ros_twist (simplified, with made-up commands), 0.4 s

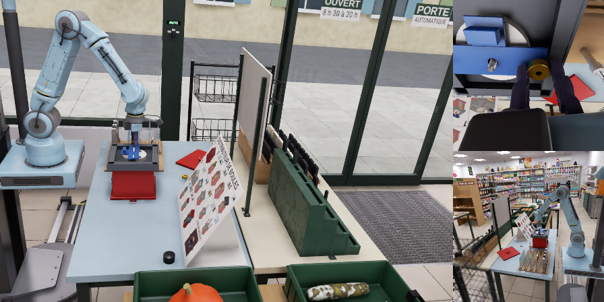R 420 -141 984, 0 0 -100, -22 97 0, 25. Base. Camera 433 -1578 1625, 22 88 -42, 98 -20 9

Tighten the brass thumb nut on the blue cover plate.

twist: {linear: {x: 0.011, y: -0.002, z: 0.000}, angular: {x: 0.00, y: 0.00, z: 0.61}}
gripper: {position: 0.037}
cmd_vel: {linear: {x: 0.000, y: 0.000}, angular: {z: 0.000}}
